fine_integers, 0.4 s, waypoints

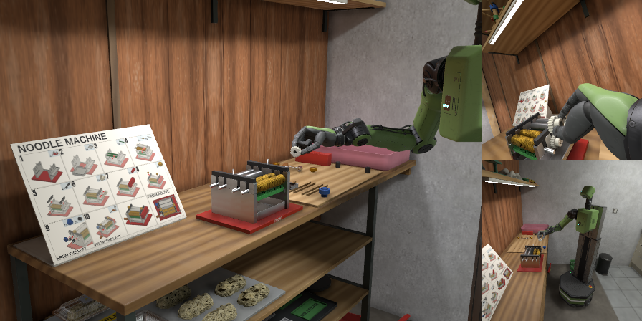R 489 -222 183, 65 60 -47, 76 -51 40, 6, tips 16 31 124, 17 61 125, 7 45 63, -10 43 55. Base. Camera 725 1212 469, -4 -98 -22, -100 4 0
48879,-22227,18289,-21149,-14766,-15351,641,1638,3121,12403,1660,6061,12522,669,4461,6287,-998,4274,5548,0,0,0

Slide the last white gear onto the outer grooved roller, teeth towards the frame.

49484,-21889,14345,-21541,-13855,-15792,0,1938,4821,11904,1760,4561,12022,669,4465,6282,-996,4277,5541,1,0,-1
